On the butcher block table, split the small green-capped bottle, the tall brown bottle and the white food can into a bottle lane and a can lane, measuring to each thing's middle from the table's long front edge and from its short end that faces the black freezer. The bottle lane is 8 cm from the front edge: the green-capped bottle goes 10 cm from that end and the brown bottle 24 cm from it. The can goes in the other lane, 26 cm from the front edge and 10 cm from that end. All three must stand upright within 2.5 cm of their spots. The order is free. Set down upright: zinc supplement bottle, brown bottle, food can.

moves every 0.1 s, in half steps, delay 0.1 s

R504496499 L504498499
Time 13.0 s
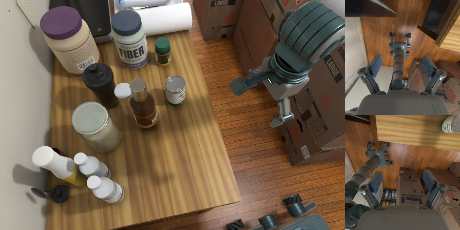C564 R549615314500600500464500593096e619575351 L559628195501600500464501593096e612585136

B500495500
B499484500
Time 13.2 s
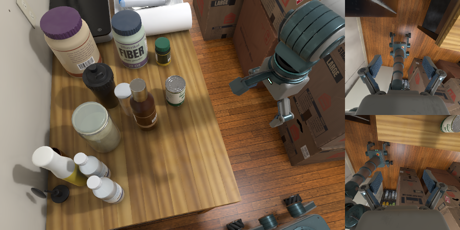C564 R549615314500600500464500593096e619575351 L559628195501600500464501593096e612585137

L502496502 B498469500
B497455500
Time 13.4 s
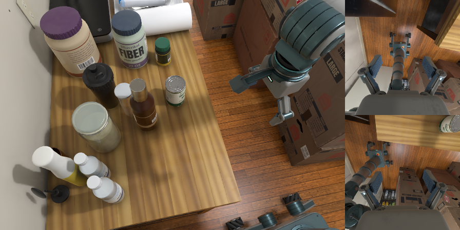C564 R549614317500600501464499593096e617575357 L558628198501600501464500593096e610585143

B497446500
B496443500
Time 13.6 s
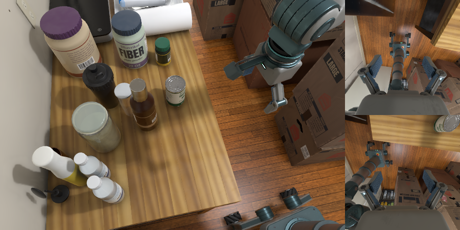C564 R545614329500600501464500593096e614576369 L555628210501600500464500593096e605585155

B496446500
B497455501
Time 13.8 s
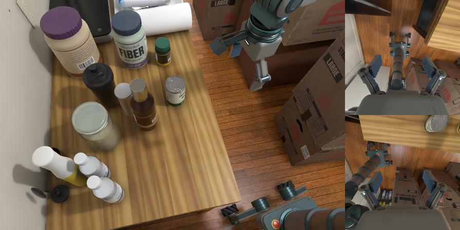C564 R540616345501600499464501593096e610576381 L549628226501600499464501593096e602585167

B498468500
B499484500
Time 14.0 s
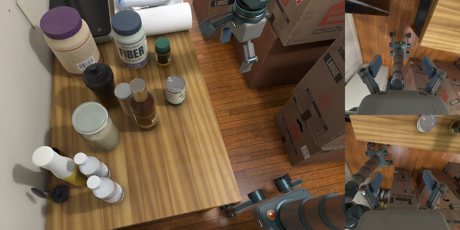C564 R536617355501600498464502593096e608575388 L546628236501600498464502593096e600585173

hold
hold
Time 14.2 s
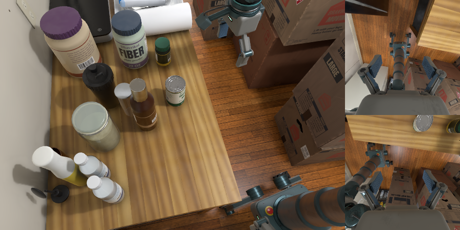C564 R537616354501600499464501593096e608573388 L546628235501600499464502593096e601585171

hold
hold
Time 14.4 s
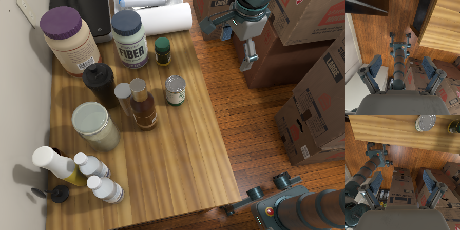C564 R539614349500600501463500593096e608573387 L548628229501600500464500593096e602585170

hold
hold
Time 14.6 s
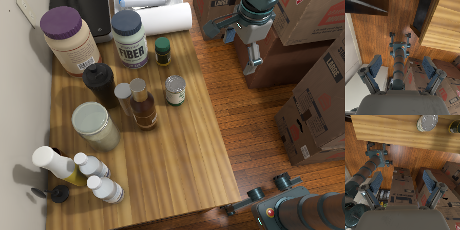C564 R539614349500600501464500593096e608574388 L548628229501600500464500593096e601585172

hold
hold
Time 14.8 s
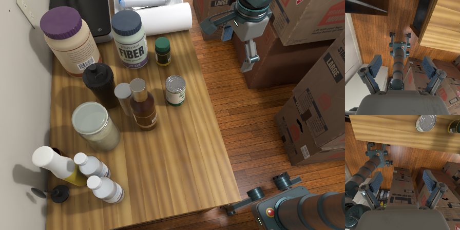C564 R537615352501600499464501593096e607575389 L547628233501600499464501593096e600585174

hold
hold
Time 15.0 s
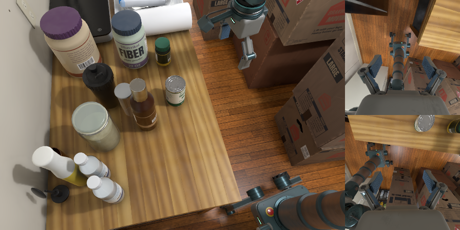C564 R537616353501600499464501593096e607575389 L547628234501600499464501593096e600585174

R501504496501502504500 L506496491 B500500500
R491520504500502508500
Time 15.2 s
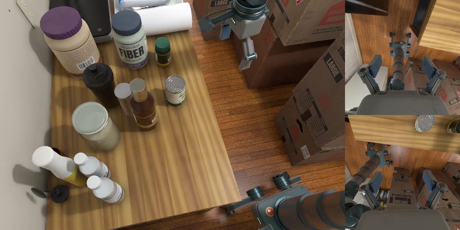C564 R537616352499600500464500593096e608575389 L547628232501600500464501593096e600585174

R478542518495504513500
R467560528492508519500
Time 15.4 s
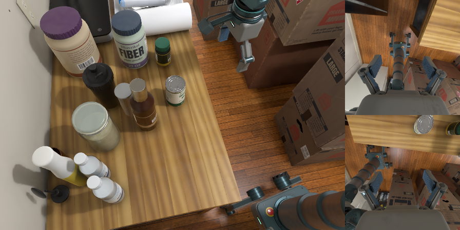C564 R535620353495600498465500594096e608579391 L547628232501600500464501593096e600585174

R461570528493508525500e510554529
R459576530492510527500e516542522
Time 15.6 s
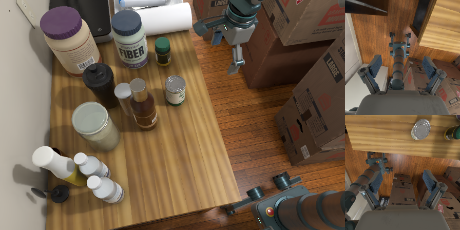C564 R530629357486599495468500595096e609585395 L547628233501600500464501593096e600585174

R459576528492510527500e519530516 L504498499
R457576528494510527500e516522512
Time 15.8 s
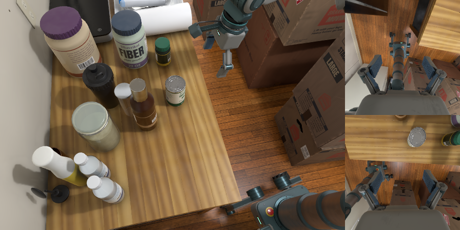C564 R525638360477597493472500596096e611589397 L547628233501600499464501593096e600585174

R457576528494510527500
R457576528494510527500
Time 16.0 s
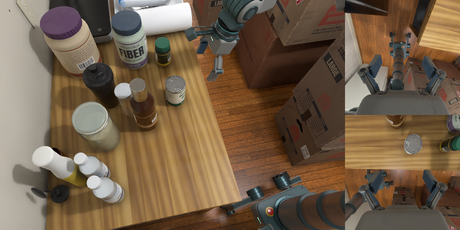C564 R520646363467594492475500597096e613591398 L547628233501600499464501593096e600585174

R459574528494508527500
R463568527496508528500
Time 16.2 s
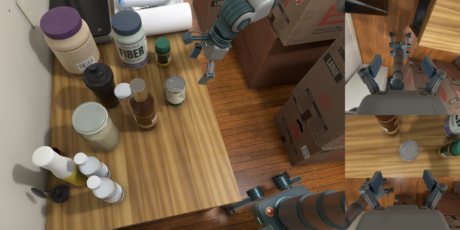C564 R515655366458590490478500598096e613592398 L547628233501600500464501593096e600585174

R471554522497508522500
R480536516499506516500
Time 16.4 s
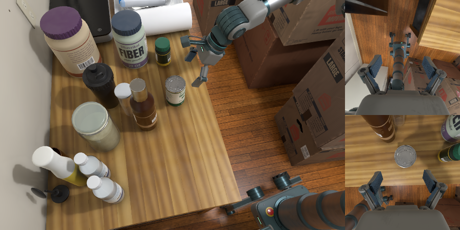C564 R512662369451587490481500598096e612594399 L547628233501600500464501593096e600585174

R490522510500504510500
R495510505499502506500
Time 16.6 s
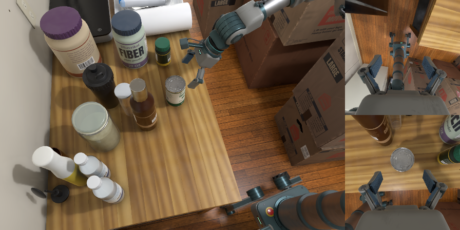C564 R510665370448585491482500598096e612594399 L547628233501600500464501593096e600585174

R500502502499502504500
R502498500
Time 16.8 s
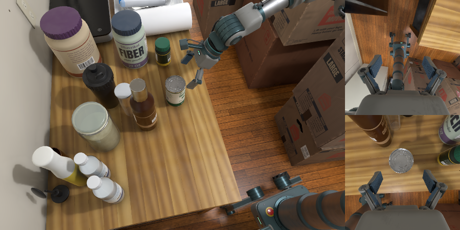C564 R509666370446584491483500598096e612595399 L547628233501600500464501593096e600585174

hold
hold
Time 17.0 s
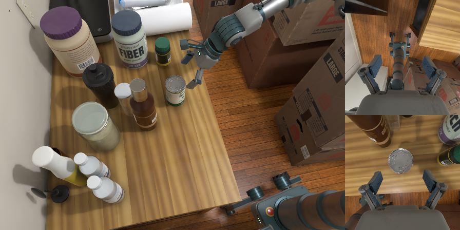C564 R509666370446584491483500599096e612594399 L547628233501600499464501593096e600585174

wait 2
R505492497
hold
R504494499
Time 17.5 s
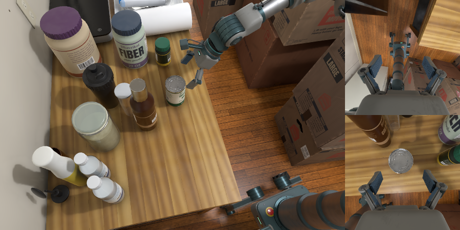C564 R510665370446584491483500599096e612594399 L547628233501600499464501593096e600585174

hold
hold
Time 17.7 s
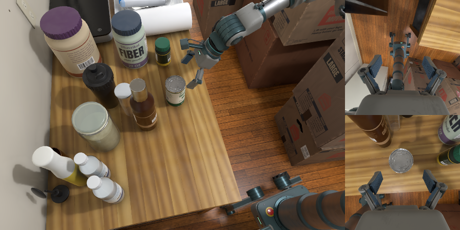C564 R510665370446584491483500599096e612594399 L547628233501600500464501593096e600585174

R498506498
R493520494
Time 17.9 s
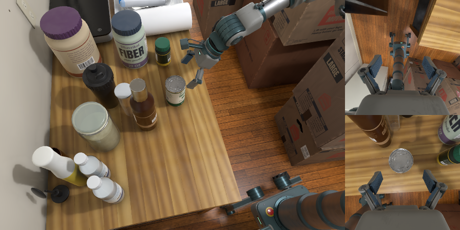C564 R509666370446584491483500599096e612595399 L547628233501600499464501593096e600585174

R484536490
R477550491
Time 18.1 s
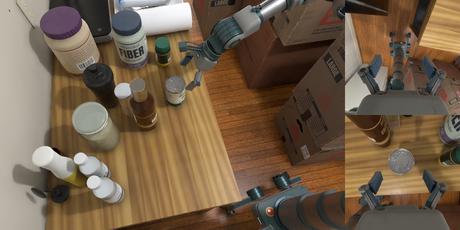C564 R507670369446584491483500598096e609597399 L547628233501600500464501593096e600585174

R472556490
R469554491
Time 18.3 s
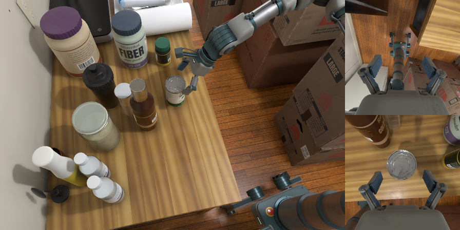C564 R504677368447584491483500598096e605602399 L547628233501600500464501593096e600585174

R475544493
R482530496
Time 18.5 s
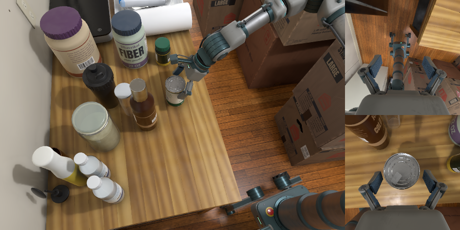C564 R501682368447584491483500598096e601607398 L547628233501600499464501593096e600585174

R488516497
R495510497
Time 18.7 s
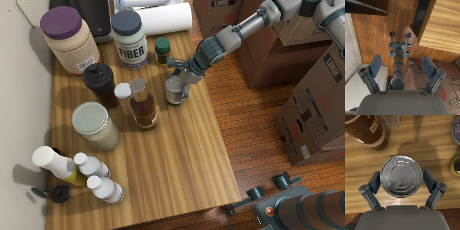C564 R499685368446584491482500598096e599609398 L547628233501600499464501593096e600585174

hold
hold
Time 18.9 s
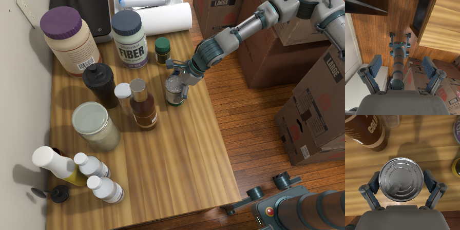C564 R498686367446584491483500598096e599610398 L547628233501600499464501593096e600585174

hold
R502496498500500500460
R502496498500500500460
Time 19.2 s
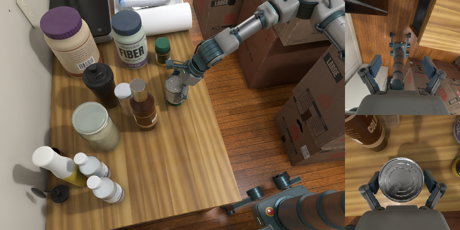C564 R499686367446584491483500598096e599610398 L547628233501600499464501593096e600585174

R502496498500500500460
R504496499500500500460
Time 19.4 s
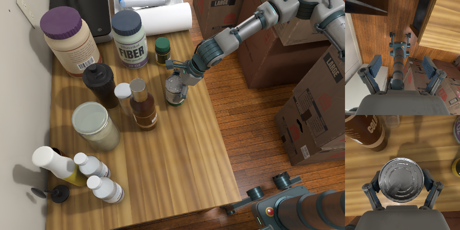C564 R498686367446584491483500598074e599610398 L547628233501600499464501593096e600585174

R504496499500500500490
R504496499500500500490
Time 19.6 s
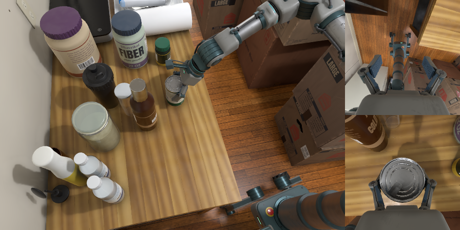C564 R498686367446584491483500598073e599610398 L547628233501600500464501593096e600585174

R504490499500500500490
R506482499
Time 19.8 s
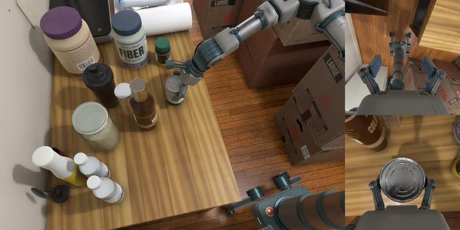C564 R499686367447584491483500598073e599610398 L547628233501600500464501593096e600585174

R507466497
R509450498
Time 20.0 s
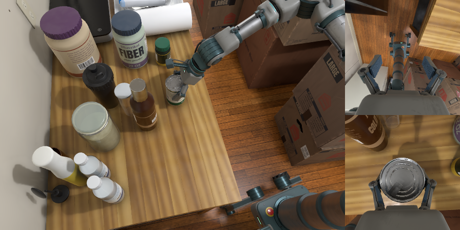C564 R499683368447584491483500598073e600608398 L547628233501600499464501593096e600585174

R511448498
R509458498
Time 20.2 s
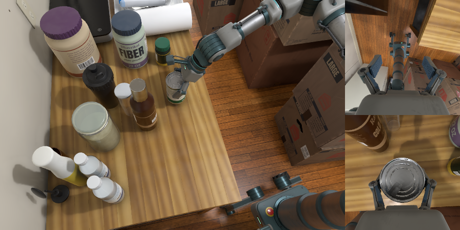C564 R500677368447584491483500598073e601606398 L547628233501600499464501593096e600585174

R507474497
hold
